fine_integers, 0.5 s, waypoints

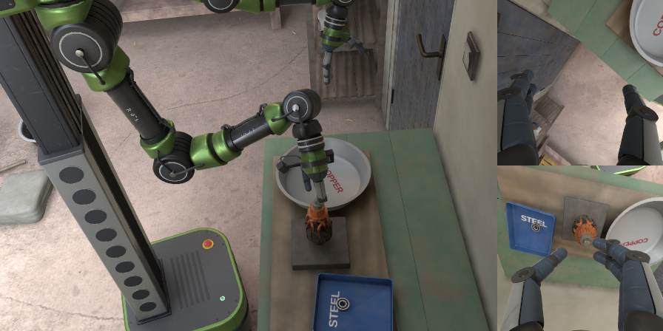R 470 -406 259, 0 0 -100, 6 100 0, 38, tips 0 -28 146, 12 27 147, -12 27 147. L 734 41 255, 27 -6 -96, -94 -25 -24, 126, tips 0 75 145, 12 -74 147, -12 -74 147. Base. Camera 226 -1173 1232, 9 69 -72, 95 -26 -14
47001,-40616,25922,930,31395,5,3778,0,-2803,14552,1151,2652,14667,-1152,2720,14677,73427,4071,25498,-23680,18446,-3765,12610,0,7518,14543,1152,-7408,14653,-1151,-7408,14653,0,0,0

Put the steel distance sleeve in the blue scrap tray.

47344,-39496,24687,941,31387,31,3706,0,-2790,14553,1152,2635,14669,-1151,2736,14675,73439,4028,25499,-23678,18446,-3763,12610,0,7519,14542,1151,-7410,14652,-1151,-7410,14652,-15,0,-1
